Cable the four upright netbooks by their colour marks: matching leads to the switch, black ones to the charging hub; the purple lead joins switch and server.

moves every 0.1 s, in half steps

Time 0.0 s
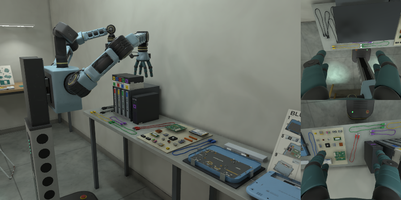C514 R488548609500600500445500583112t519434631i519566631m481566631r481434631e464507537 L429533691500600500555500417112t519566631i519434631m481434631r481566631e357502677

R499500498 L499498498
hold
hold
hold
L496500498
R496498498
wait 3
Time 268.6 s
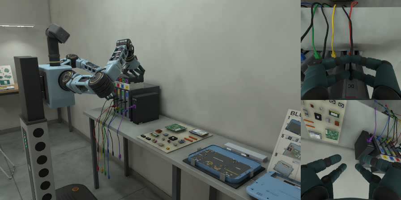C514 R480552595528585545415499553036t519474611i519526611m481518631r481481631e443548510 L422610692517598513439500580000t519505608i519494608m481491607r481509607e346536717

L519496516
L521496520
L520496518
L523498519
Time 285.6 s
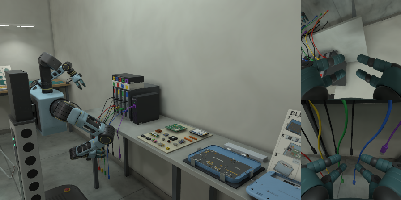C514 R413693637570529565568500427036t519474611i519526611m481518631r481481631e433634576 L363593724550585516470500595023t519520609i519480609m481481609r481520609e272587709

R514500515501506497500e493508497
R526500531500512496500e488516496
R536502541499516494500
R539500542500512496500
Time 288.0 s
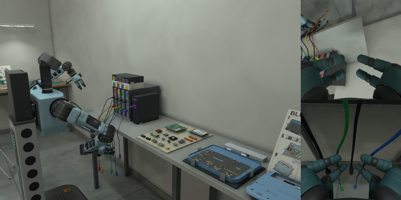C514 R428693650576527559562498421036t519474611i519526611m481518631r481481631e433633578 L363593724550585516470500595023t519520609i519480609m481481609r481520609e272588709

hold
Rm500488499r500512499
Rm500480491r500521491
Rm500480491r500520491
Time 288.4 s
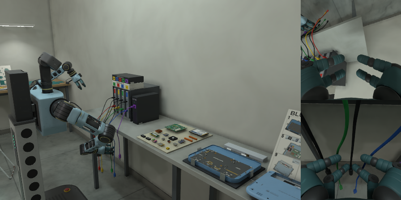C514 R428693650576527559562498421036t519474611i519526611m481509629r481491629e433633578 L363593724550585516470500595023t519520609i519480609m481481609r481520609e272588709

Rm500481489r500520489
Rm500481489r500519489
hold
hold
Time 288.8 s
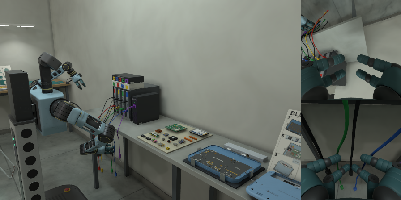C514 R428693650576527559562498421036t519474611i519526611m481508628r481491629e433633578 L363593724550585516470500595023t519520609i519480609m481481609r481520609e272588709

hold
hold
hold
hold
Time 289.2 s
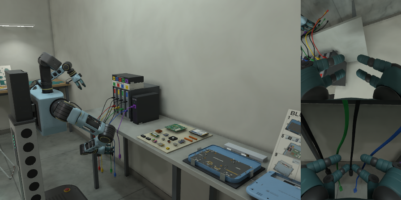C514 R428693650576527559562498421036t519474611i519526611m481508628r481491629e433633578 L363593724550585516470500595023t519520609i519480609m481481609r481520609e272588709

hold
hold
hold
hold
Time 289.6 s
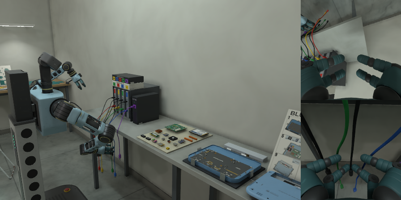C514 R428693650576527559562498421036t519474611i519526611m481508628r481491629e433633578 L363593724550585516470500595023t519520609i519480609m481481609r481520609e272588709

hold
hold
hold
hold
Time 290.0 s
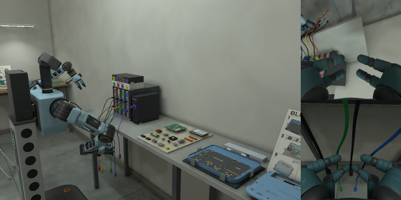C514 R428693650576527559562498421036t519474611i519526611m481508628r481491629e433633578 L363593724550585516470500595023t519520609i519480609m481481609r481520609e272588709

hold
hold
hold
hold
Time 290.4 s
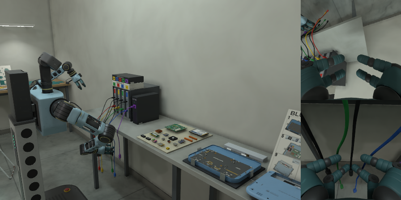C514 R428693650576527559562498421036t519474611i519526611m481508628r481491629e433633578 L363593724550585516470500595023t519520609i519480609m481481609r481520609e272588709

hold
hold
hold
hold
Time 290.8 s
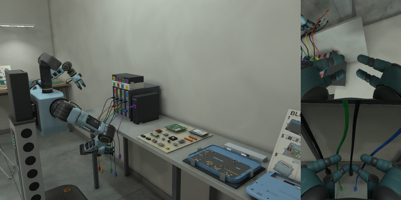C514 R428693650576527559562498421036t519474611i519526611m481508628r481491629e433633578 L363593724550585516470500595023t519520609i519480609m481481609r481520609e272588709

hold
hold
hold
hold
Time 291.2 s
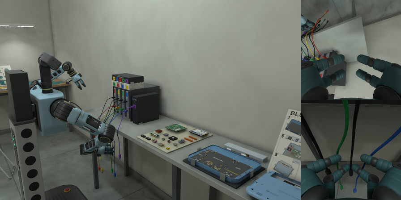C514 R428693650576527559562498421036t519474611i519526611m481508628r481491629e433633578 L363593724550585516470500595023t519520609i519480609m481481609r481520609e272588709

hold
hold
hold
hold
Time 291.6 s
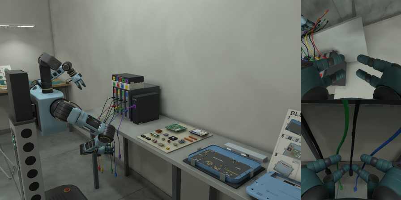C514 R428693650576527559562498421036t519474611i519526611m481508628r481491629e433633578 L363593724550585516470500595023t519520609i519480609m481481609r481520609e272588709

hold
hold
hold
hold
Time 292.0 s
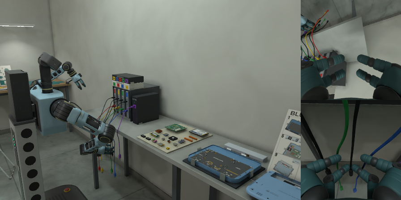C514 R428693650576527559562498421036t519474611i519526611m481508628r481491629e433633578 L363593724550585516470500595023t519520609i519480609m481481609r481520609e272588709

hold
hold
hold
hold
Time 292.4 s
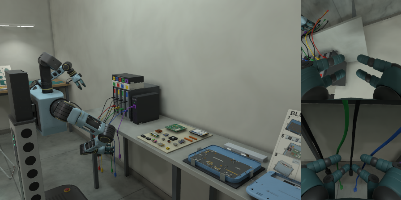C514 R428693650576527559562498421036t519474611i519526611m481508628r481491629e433633578 L363593724550585516470500595023t519520609i519480609m481481609r481520609e272588709

R480490482
R459480466
R441470452
R435464446
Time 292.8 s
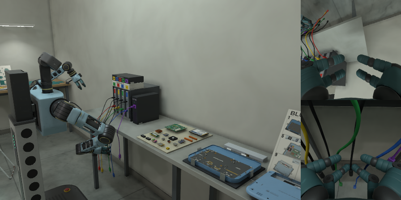C514 R421689645576528559562498421036t519474611i519526611m481508628r481491629e433634576 L363593724550585516470500595023t519520609i519480609m481481609r481520609e272588709

R439466448501502509500
R451470457502504522500
R469474472503510540500
R484478484502514557500
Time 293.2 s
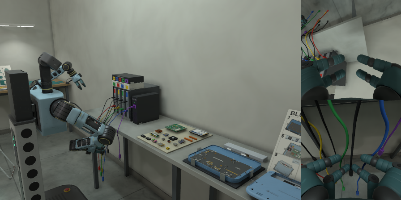C514 R413685639573538557559508419036t519474611i519526611m481508628r481491629e434634573 L363593724550585516470500595023t519520609i519480609m481481609r481520609e272588709

R490474495501518567500
R489470497498522571500
R483462499494526571500
R478456499488528570500
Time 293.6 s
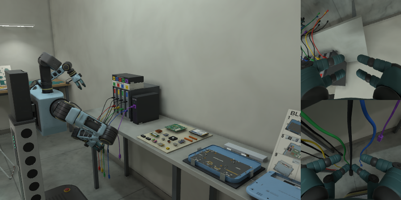C514 R411681638558567547540527412036t519474611i519526611m481508628r481491629e438631566 L363593724550585516470500595023t519520609i519480609m481481609r481520609e272588709

R469448500485530568500
R464444498481532565500
R457438495477534563500e496498528
R453432491472538559500e503482547
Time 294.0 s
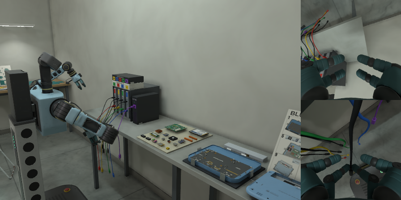C514 R404672637535589529512526404036t519474611i519526611m481508628r481491629e438630566 L363593724550585516470500595023t519520609i519480609m481481609r481520609e272588709

R446424488469542553500e508462568
R444418485464546549500e511446577
R445410482463550543500e512432579
R447402478459554536500e513418576
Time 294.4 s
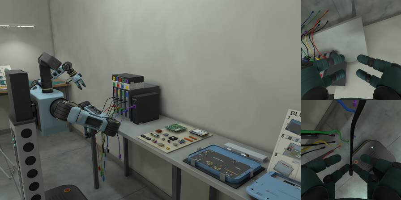C514 R395658635512599504481506402036t519474611i519526611m481508628r481491629e440623578 L363593724550585516470500595023t519520609i519480609m481481609r481520609e272587709

R456390477461560528500e512402570
R465382477460564519500e513388557
R477374481462568511500e511374545
R492368486465570504500e509358527
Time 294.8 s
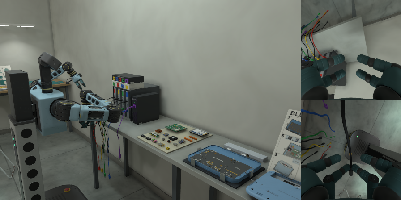C514 R389638631498598481447483417036t519474611i519526611m481508628r481491629e442605588 L363593724550585516470500595023t519520609i519480609m481481609r481520609e272587709

R507364496471572499500e503346510
R521364504477574493500e497338490
R533364513483576487500e486338476
R545366520488576484500e472342468
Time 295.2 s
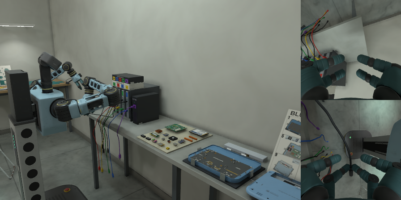C514 R392616632492595470417477449036t519474611i519526611m481508628r481491629e442579587 L363593724550585516470500595023t519520609i519480609m481481609r481520609e272587709

R553370526493576481500e461356465
R559374532498574480500e457384472
R562382537504574479500e461416481
R564392541507572477500e463438492
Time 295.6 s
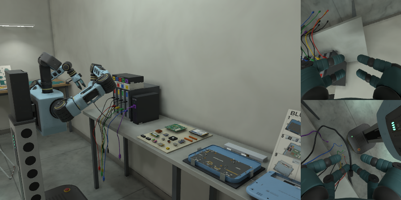C514 R402595638490596474402487489036t519474611i519526611m481508628r481491629e436558582 L363593724550585516470500595023t519520609i519480609m481481609r481520609e272587709

R565404543511572475500e465450500
R566414544515572475500e467458503
R564428545520570474500e469464502
R562440545522568475500e472468503
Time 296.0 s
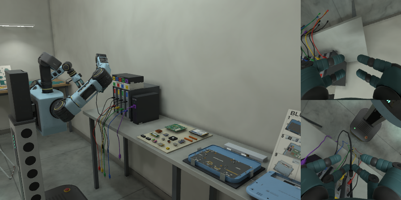C514 R413580646494599485404499530036t519474611i519526611m481508628r481491629e430550582 L363593724550585516470500595023t519520609i519480609m481481609r481520609e272587709

R557454545527568475500e476474498
R552468544528566474500e483478494
R547484539533566473500e489482486
R540498536536562474500e495486480
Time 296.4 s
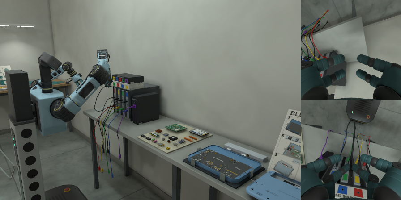C514 R422575654506600501423504564036t519474611i519526611m481508628r481491629e426546581 L363593724550585516470500595023t519520609i519480609m481481609r481520609e272587709

R539510535533552478500e500492481
R539518535526538482500
R544524534517522490500
R544528534509510495500
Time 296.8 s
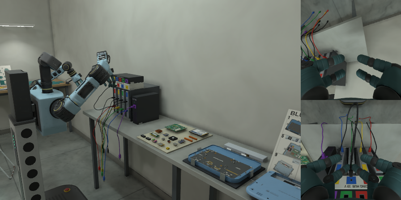C514 R429578660517598513439500579036t519474611i519526611m481508628r481491629e427545579 L363593724550585516470500595023t519520609i519480609m481481609r481520609e272587709

R533520524
R519512512
hold
hold
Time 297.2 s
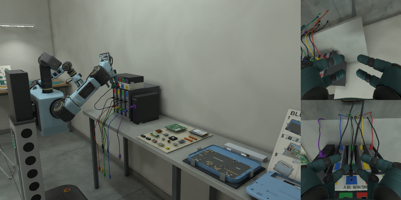C514 R432580663517598513439500579036t519474611i519526611m481508628r481491629e427547582 L363593724550585516470500595023t519520609i519480609m481481609r481520609e272587709

hold
hold
hold
R501498497
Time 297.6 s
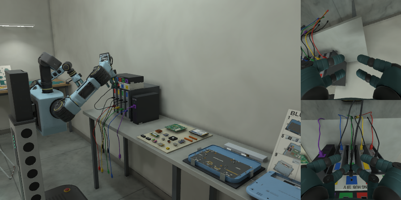C514 R432580663517598513439500579036t519474611i519526611m481508628r481491629e427547582 L363593724550585516470500595023t519520609i519480609m481481609r481520609e272587709

R504498502498500501500
R510498508498498501500
R513498511
R515498510
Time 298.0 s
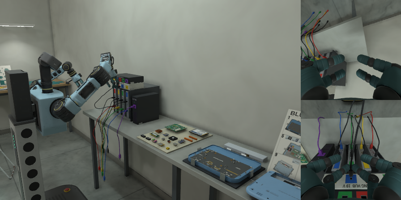C514 R434580664516598512439500579036t519474611i519526611m481508628r481491629e427548584 L363593724550585516470500595023t519520609i519480609m481481609r481520609e272587709

R515500510
R514500508
R514500508
R514498508
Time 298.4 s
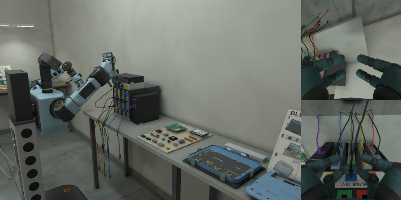C514 R436580666516598512439500579036t519474611i519526611m481508628r481491629e427549586 L363593724550585516470500595023t519520609i519480609m481481609r481520609e272587709

R510498505
hold
hold
hold
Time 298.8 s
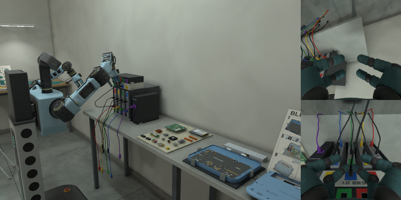C514 R437580667517598513438500579036t519474611i519526611m481508628r481491629e426549587 L362592724550585516470500595023t519520609i519480609m481481609r481520609e272587709

hold
hold
R509500504
R514500508
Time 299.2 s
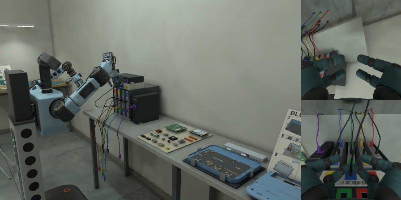C514 R437580667517598513438500579036t519474611i519526611m481508628r481491629e426549587 L362592724550585516470500595023t519520609i519480609m481481609r481520609e272587709

R518500510
R519502512
R519502512
R517502509
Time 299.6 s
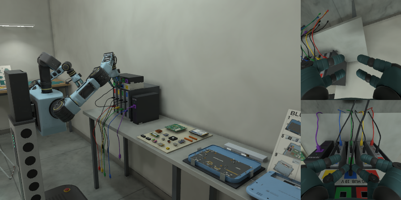C514 R438580668516598512438500579036t519474611i519526611m481508628r481490629e426550589 L362592724550585516470500595023t519520609i519480609m481481609r481520609e272587709

hold
hold
R508500502e496494498
R501500497e498490492
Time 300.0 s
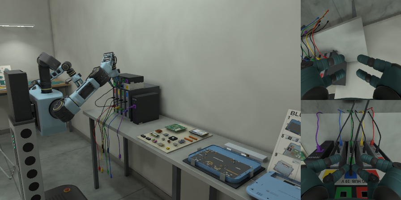C514 R438580668516598512438500579036t519474611i519526611m481508628r481490629e426550589 L362592724550585516470500595023t519520609i519480609m481481609r481520609e272587709

R500500496
hold
hold
hold
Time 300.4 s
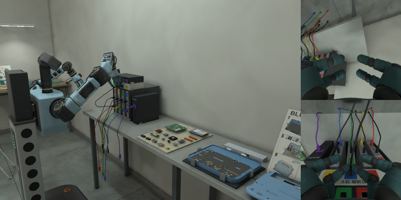C514 R438580668517598513439500579036t519474611i519526611m481508628r481491629e426549588 L363593724550585516470500595023t519520609i519480609m481481609r481520609e272587709

hold
Rm500503499r500498499
Rm500509498r500491498
hold
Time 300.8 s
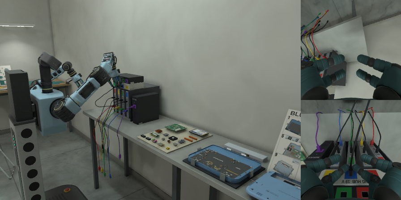C514 R438580668517598513439500579036t519474611i519526611m481513627r481486628e426549588 L363593724550585516470500595023t519520609i519480609m481481609r481520609e272587709

Rm500509497r500491497
Rm500506502r500494502
Rm500502504r500498504
Rm500498503r500502503
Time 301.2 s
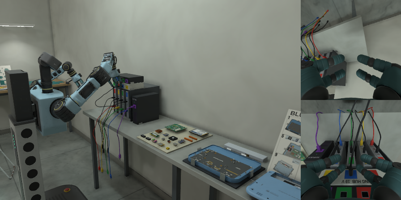C514 R438580668517598513439500579036t519474611i519526611m481520628r481479628e426549588 L363593724550585516470500595023t519520609i519480609m481481609r481520609e272587709

Rm500499503r500502502
hold
Rm500500502r500501501
hold
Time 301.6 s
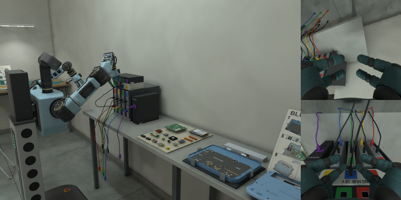C514 R438580668517598513439500579036t519474611i519526611m481519631r481481630e426549588 L363593724550585516470500595023t519520609i519480609m481481609r481520609e272587709

hold
hold
hold
hold
